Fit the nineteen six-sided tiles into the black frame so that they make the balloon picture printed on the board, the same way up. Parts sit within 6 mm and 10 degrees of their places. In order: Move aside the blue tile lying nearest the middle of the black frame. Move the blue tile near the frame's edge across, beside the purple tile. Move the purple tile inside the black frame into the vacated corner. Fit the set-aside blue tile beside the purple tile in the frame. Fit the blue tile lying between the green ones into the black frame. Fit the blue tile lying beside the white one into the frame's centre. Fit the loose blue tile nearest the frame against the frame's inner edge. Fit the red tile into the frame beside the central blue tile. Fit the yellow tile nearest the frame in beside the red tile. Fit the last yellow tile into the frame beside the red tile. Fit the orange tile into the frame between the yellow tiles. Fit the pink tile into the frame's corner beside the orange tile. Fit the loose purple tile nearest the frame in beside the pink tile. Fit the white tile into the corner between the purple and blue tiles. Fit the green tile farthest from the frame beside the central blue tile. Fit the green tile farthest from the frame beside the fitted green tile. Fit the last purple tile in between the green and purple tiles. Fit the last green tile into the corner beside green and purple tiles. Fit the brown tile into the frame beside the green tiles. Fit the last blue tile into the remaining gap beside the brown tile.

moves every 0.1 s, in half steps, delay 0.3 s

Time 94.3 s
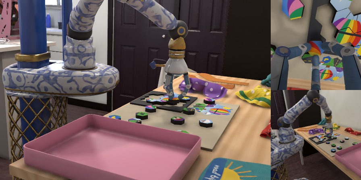C514 R543572543500600500576500566027t500480645i520511646m481510646e474467535

R518498530500582500500e520496516
R518500530502582499500t500520489i473485483m526485483e520502512
R518502532502582499500t500521489i472485482m527485482e517506507
R517504530502580501500t500522488i472484481m528484481e519508505
R518506530502580501500t500523487i471483480m529484480e520514504
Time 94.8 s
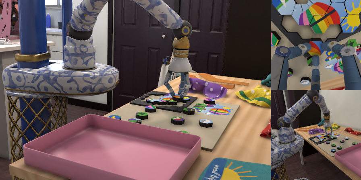C514 R548572551500600500600500496027t500480645i520511646m481510646e481465542

R517508528500574500500e517518499
R514508525500564500500e515516498
R508506515500542500500e510508501
R504504507501522498500
Rt500521489i473485482m527485482
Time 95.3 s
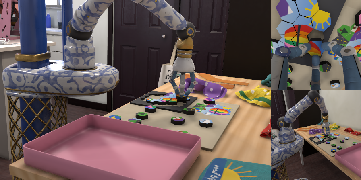C514 R553574559500600500572500431027t500480645i520511646m481510646e486468543

R499500502500502500500t500516493i479488488m521489488
R500500500
Rt500516492
hold
R500502500500502500500
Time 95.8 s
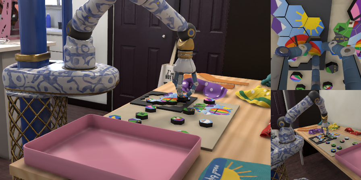C514 R554575561500600500556500417027t500480645i520511646m481510646e487469543

R499504502
R499508502
R498512501e501514490
R495512503e498516485
R495508505e497512487
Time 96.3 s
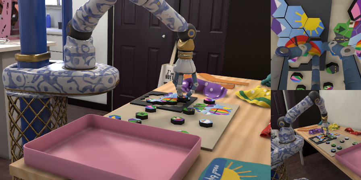C514 R554576562500600500555500416027t500480646i520511646m481510646e488469543

R495508505
R498510501
R500508500
R502506499
hold
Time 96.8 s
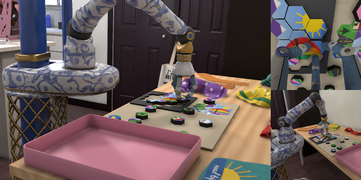C514 R553578562500600500555500416027t500480646i520511646m481510646e488472541

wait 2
Rt500513493i481490489m518490489
Rt500503497i492496495m508496495
Rt500491500i504503500m495503500
Rt500487501i509506501m490506501
Rt500486502i511507502m488508502
Rt500493501i507504501m493505501
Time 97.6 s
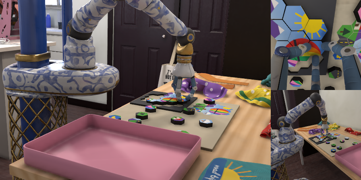C514 R554580562500600500555500416027t500479645i520511645m481510645e488473541

hold
Rt500501500
R500496500
R500488500
R495480495500496500500
R485472487500488500500
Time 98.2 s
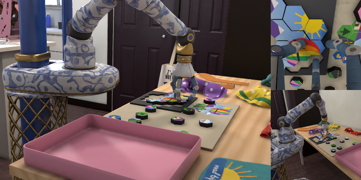C514 R554580562500600500555500416051t500466646i529517646m471517646e488473541

R464472471500472500500
R438478449500452500500
R413490432500434500500
R401504422499422502500
R401514422498422501500
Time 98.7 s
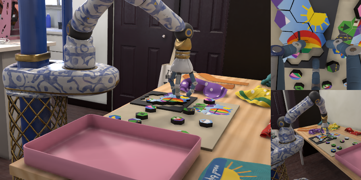C514 R550574559500600500563500423051t500467646i529517646m471517646e483469539

R411518427498428499500
R430516445499444502500
R459512468499466502500
R483508485499484502500
R495504496
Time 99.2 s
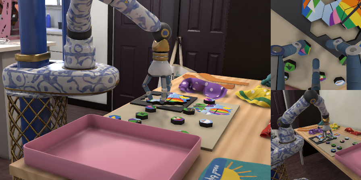C514 R526575540501600500597499478051t500467646i529517646m471517646e457469528

hold
hold
R500500500
R500504500t500505500i496498500m504498500
R500510500
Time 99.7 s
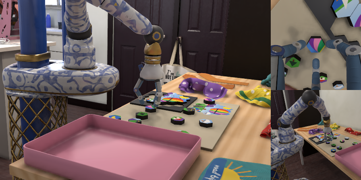C514 R520577536500600500600500494051t500467646i529517646m471517646e452471526

R499516502i496498500
R500518500t500505500i496498500m503498500
R500514500i496498500m503498500
Rt500504500i496498500m503498500
Rt500499500i501500500m503498500
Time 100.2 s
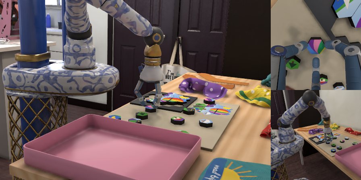C514 R520579536500600500600500494043t500471646i525515646m475515646e452472525

Ri501500500m504498500
Rt500506498i493495497m506496498
Rt500508498i491495497
hold
Ri495497498
R500500500i495497498m505497498
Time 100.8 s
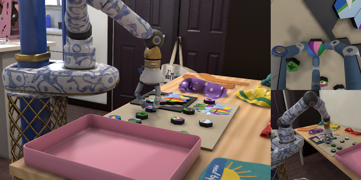C514 R520581536500600500600500494037t500473647i523514646m478513647e453473525

R500492500t500502499i494496498m505497498
R500480500t500504498i493496497m506497497
R502466501t500505498i492495497m507496497
R509464505500490500500t500506497i491495496m509495496
R521472512500474500500t500507498i490494496
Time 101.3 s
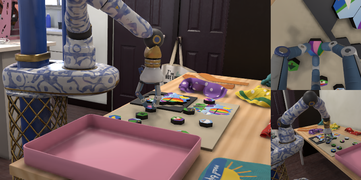C514 R520580536500600500600500494027t500479645i519511645m481511645e453472525

R538482521500458500500t500508497i489494495m511494495
R550492531500444500500t500509496i488493494
R559498535498434499500t500510496i487493494m513493494
R561500536498430499500t500511495i486492493m514492493
R561502536500430500500t500512495i485492492m515492493
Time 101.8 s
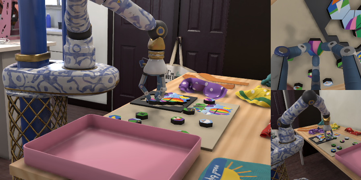C514 R524572538500600500599500511027t500479646i519510645m481511645e454471526

R562506538501430498500t500512494i484491491m516491492
R559508535499434498500t500513494i483490491m517491491
R551508531498440499500t500514493i482490490m518490490
R539508524500454500500t500515493i481489489m519489489
R523506513501472498500t500516492i480489488m520489488
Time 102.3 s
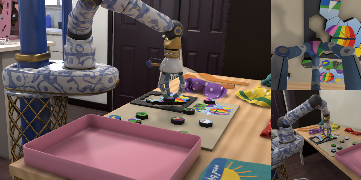C514 R540573548500600500573500568027t500479646i519510645m481511645e468479526

R511502505501488498500i479488487m521488488
Ri480489488m520489488
hold
R498500499
hold
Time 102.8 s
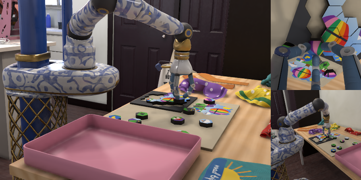C514 R549575553500600500545500589027t500479645i519510645m481511645e477484527

hold
R500502500
R498506501
R498510501
R498510499
R499510502
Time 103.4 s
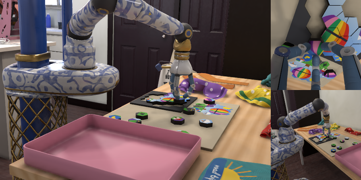C514 R549575553500600500545500589027t500479645i519510645m481511645e477484527

R499508504
R497508503
R498508501
R500508500
R502506501
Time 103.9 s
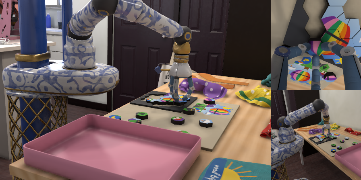C514 R549578554500600500545500589027t500479645i519510645m481511645e478486527

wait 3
Rt500513493i482490490m517490490
Rt500503498i493496496m507496496
Rt500492500i505503500m495503500
Rt500488501i510506501m490506501
Rt500488502i512508502m489508502
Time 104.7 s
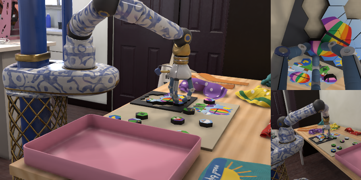C514 R549579554500600500545500589027t500479645i519510645m481511645e478486526

Rt500494501i508505501m493505501
Ri503502501m497502501
hold
R500496500
R500490500
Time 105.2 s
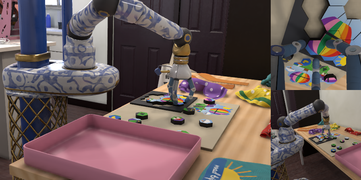C514 R549579554500600500545500589051t500467646i529517646m471517646e478486526

R504482501500496500500
R511474505500490500500
R528474512498474499500
R550478520498452499500
R568486530500436500500
R577496536500426500500e568520538
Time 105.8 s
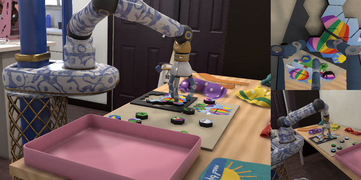C514 R550576554500600500542500591051t500467646i529517647m471517647e478485527

R581504537498420499500e574520548
R585510539499420498500e571530549
R579514535499424498500e568528553
R572516531499430498500e560526552
R556514524499448498500e544524542
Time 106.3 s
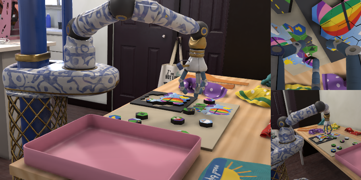C514 R568573562499600500484500599051t500467646i529517647m471517647e494490535

R533514516499468498500
R515508506499484498500
hold
hold
hold
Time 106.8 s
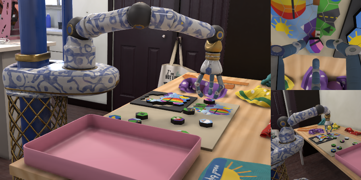C514 R584577569499600500436499576051t500467646i529517647m471517647e508497547

R500500500
Rt500502500i497498500m503498500
R500508500t500505500i495497500m505497500
R500514500500502500500i495497500
R499516502t500504501i495497500m505497500
R499514502t500504501i495497500m505497500e505498505
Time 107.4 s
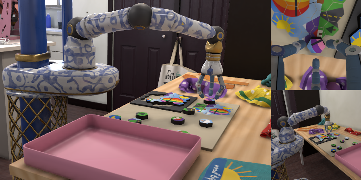C514 R584578569500600500434500575051t500467646i529517647m471517647e508498547

R500510500t500505500i495497500m505497500
Rt500501500i499500500m505497500
R500502500t500507497i492495496m507496497
Ri491494496m508495496
hold
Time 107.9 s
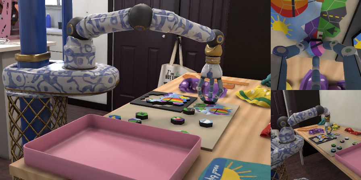C514 R584581570500600500434500575037t500473647i523513647m478513647e509498548

Ri493496498
Rt500503500i493497498m506497498
Rt500504499i492496497m507497497
R500496500t500505498i491495496m508496496
R500486500t500505498i490495496m509495496e499484504
R498472499502502501500t500507497i489494495m510494495e496474505
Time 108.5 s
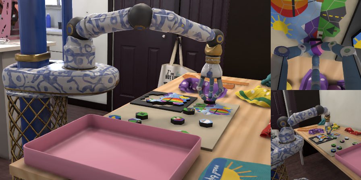C514 R584581570500600500434500576027t500479645i519511646m481510646e508498548

R494464498500506500500i488494495m511494495e492476500
R485468494500522500500t500509496i487493494m512493494e484474491
R472474488500540500500t500510496i486492493m513493494
R457486484502558501500i485492492m514492493
R448494479502570501500t500511495i484491492m515492492
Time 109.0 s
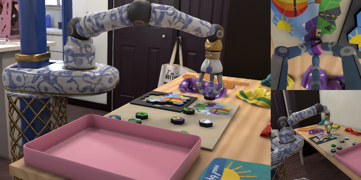C514 R584575570500600500437500578027t500478646i518511646m481510645e508494548

R444498478501576502500t500512495i483491491m516491492
R444500478501580502500t500513494i482490490m517490491e458470473
R444500478502580501500t500514493i481489489m518490490e457470475
R443500475502578501500t500515493i480489489m519489489
R442500477501578502500t500516493i479488488m520489489
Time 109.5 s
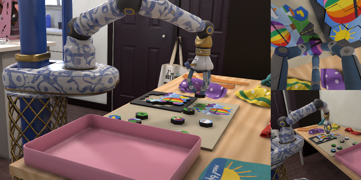C514 R571572564500600500492500600027t500478646i518510646m481510645e498484542

R444500478501580502500t500517492i478488487m521488487
R444500478501580502500i477487486m522488487
R442500477501580502500t500518491i476487485m523487486
R442504477501578502500t500519490i476486484m524487485
R444506478502576501500t500520490i475486483m525486484
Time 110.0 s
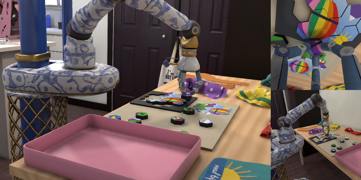C514 R556573558500600500561500579027t500478646i518510646m481510645e487475538

R450508480500572500500t500520489i474485482m526486483e471464513
R457508482499562502500t500521489i473485482m527485483e479470515
R472508488501542502500t500522488i472484480m528485481e487482509
R485506494502522501500e493492502
Rt500521489i473485482m526485483e498496499
